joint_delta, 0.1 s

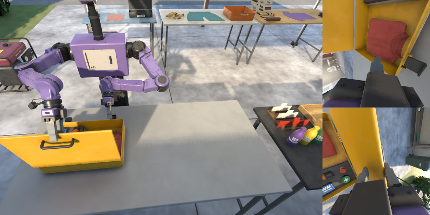R joints 96 22 101 68 -86 -96 -14, 711 -116 381, 57 -1 -82, 82 -2 57, 48. L joints 65 33 89 131 -116 -120 44, 426 41 173, 67 -1 -74, -74 1 -67, 0. Torso joints 818. Base. Camera 1206 246 999, -71 11 -70, 12 99 3

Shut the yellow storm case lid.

R499500500500501500500499 L500500500500500499501501 B494500500
